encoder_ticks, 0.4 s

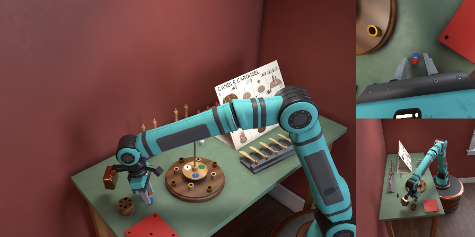R joints -47 20 90 1 82 7, 556 543 35, -16 -14 -98, -64 77 0, 40. Camera -178 1022 961, 63 -55 -56, -68 -74 -4
1510,2277,3070,2062,2981,2129,40

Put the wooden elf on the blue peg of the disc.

1511,2282,3083,2062,2961,2128,40
